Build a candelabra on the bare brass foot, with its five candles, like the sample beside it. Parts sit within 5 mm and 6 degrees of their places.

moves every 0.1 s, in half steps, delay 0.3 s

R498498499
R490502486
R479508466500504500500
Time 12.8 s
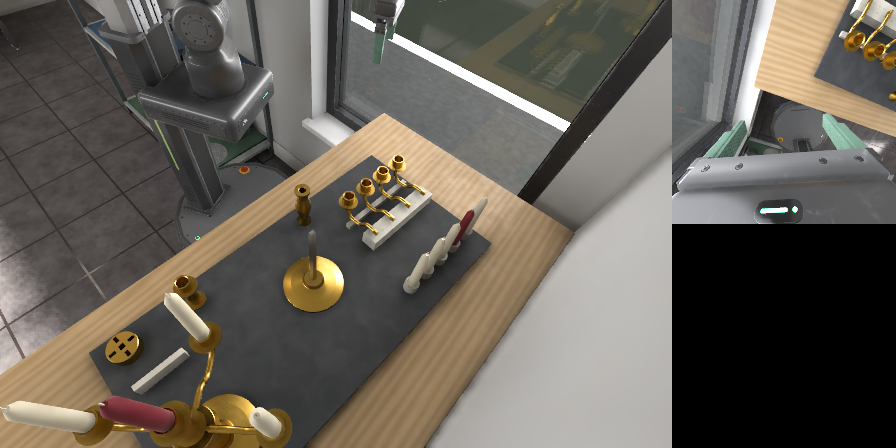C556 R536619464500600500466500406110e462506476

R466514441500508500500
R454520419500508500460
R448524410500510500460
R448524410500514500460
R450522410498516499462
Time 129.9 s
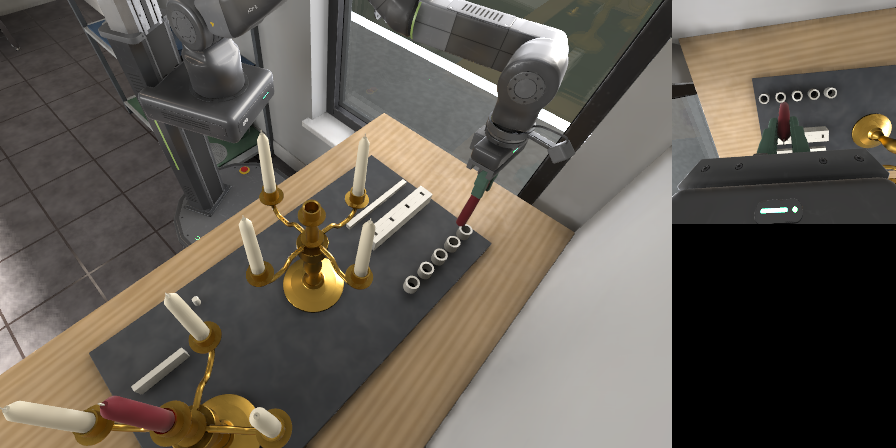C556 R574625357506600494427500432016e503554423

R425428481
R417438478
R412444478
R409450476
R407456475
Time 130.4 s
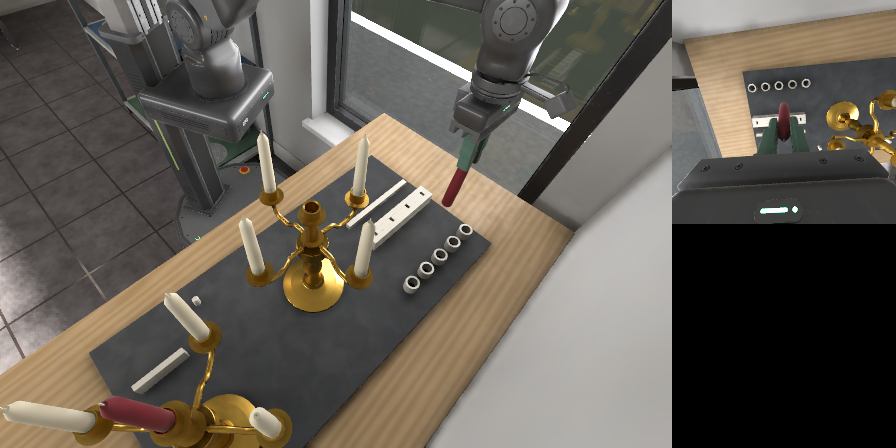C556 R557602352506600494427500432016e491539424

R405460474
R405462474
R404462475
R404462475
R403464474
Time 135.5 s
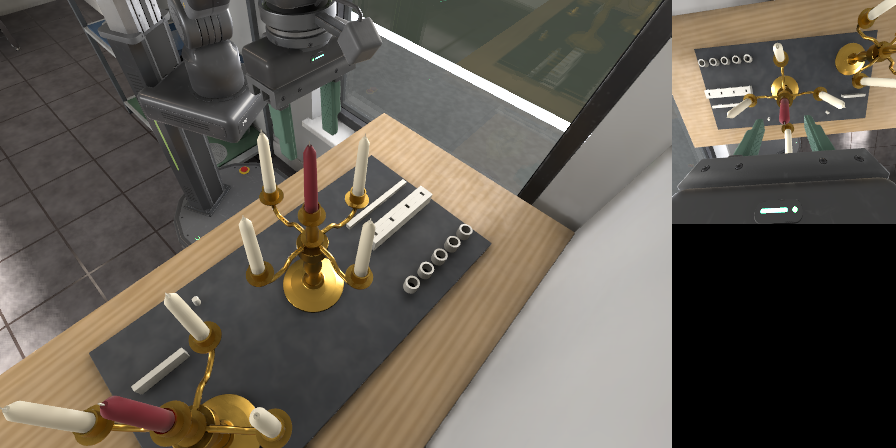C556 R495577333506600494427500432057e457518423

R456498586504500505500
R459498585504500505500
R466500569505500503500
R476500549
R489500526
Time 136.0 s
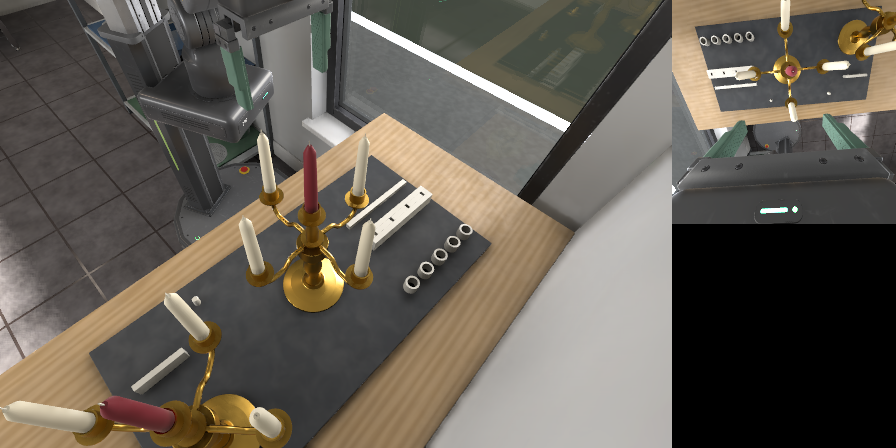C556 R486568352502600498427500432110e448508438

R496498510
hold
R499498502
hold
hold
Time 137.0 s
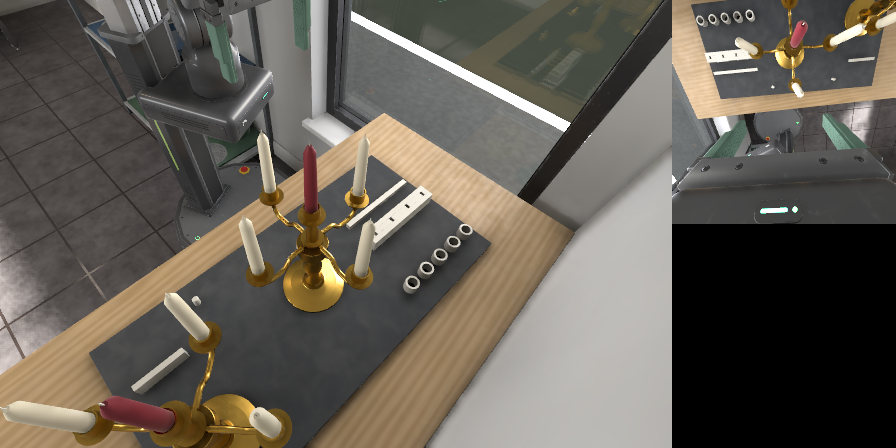C556 R480568363500600500427500432110e442504447

hold
hold
hold
hold
hold
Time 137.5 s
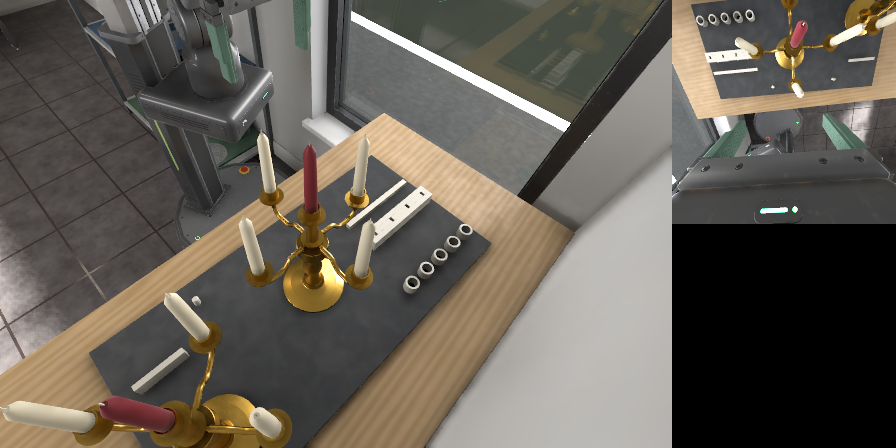C556 R480568363500600500427500432110e442504447

done
